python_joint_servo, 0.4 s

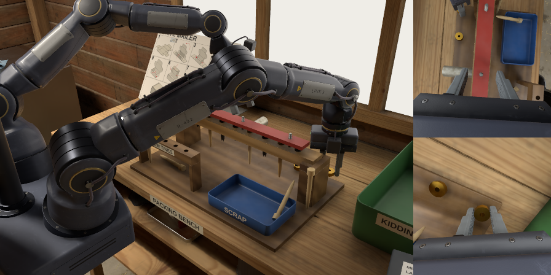R joints 22 59 1 45 -21 70 -45, 612 -447 890, 0 0 -100, 49 -87 0, 29. L joints -27 65 28 51 -24 65 -41, 523 -224 1044, 0 -42 -91, -100 0 0, 52. Torso joints 542. Base. Camera -239 -841 1492, 62 62 -48, 69 -72 -4
right.servo_j([0.392, 1.022, 0.024, 0.778, -0.364, 1.227, -0.792])
right.gripper.move(0.029)
left.servo_j([-0.472, 1.128, 0.489, 0.898, -0.414, 1.137, -0.720])
left.gripper.move(0.052)
torso.move(0.542)
base.move(0.000, 0.000, 0.000)

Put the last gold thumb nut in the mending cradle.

right.servo_j([0.405, 1.054, 0.024, 0.782, -0.367, 1.188, -0.791])
right.gripper.move(0.042)
left.servo_j([-0.463, 1.134, 0.516, 0.896, -0.440, 1.144, -0.710])
torso.move(0.541)
